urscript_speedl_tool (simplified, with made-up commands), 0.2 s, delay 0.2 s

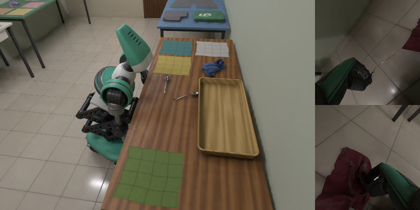R -145 1625 948, 17 91 37, -12 39 -91, 0, tips 17 45 121, 22 57 125, 5 52 124, -12 50 122, -27 87 110. L -30 1479 1300, -27 95 18, -91 -31 26, 0, tips 16 -43 123, 20 -56 126, 4 -54 125, -13 -57 121, -28 -52 109. Base. Camera 1680, -2 66 75, 100 3 0

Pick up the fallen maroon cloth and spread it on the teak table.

right: speedl(in_tool([0.018, -0.028, -0.062, 0.01, -0.08, -0.15]), a=5)
right: rq_move(255)
right: set_thumb([0.000, 0.000, 0.000])
right: set_index([0.000, 0.000, 0.000])
right: set_middle([0.000, 0.000, 0.000])
right: set_ring([0.000, 0.000, 0.000])
right: set_little([0.000, 0.000, 0.000])
left: speedl(in_tool([0.000, 0.000, 0.000, 0.00, 0.00, 0.00]), a=5)
left: rq_move(255)
left: set_thumb([0.000, 0.000, 0.000])
left: set_index([0.000, 0.000, 0.000])
left: set_middle([0.000, 0.000, 0.000])
left: set_ring([0.000, 0.000, 0.000])
left: set_little([0.000, 0.000, 0.000])
set_base([0.000, 0.000, 0.00])
